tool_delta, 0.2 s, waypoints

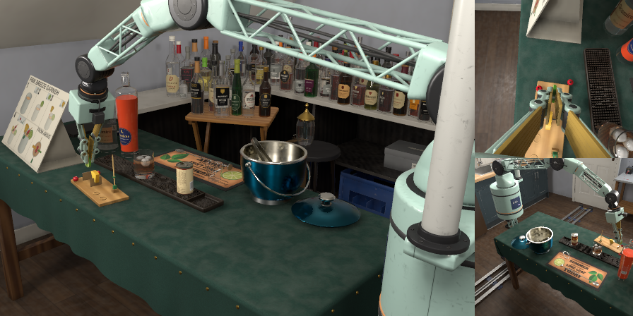R -489 609 1652, -21 94 28, 80 0 61, 6. Base. Camera 1470, 0 35 94, 100 -1 0

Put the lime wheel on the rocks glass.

R494526459499499503498 B500500500
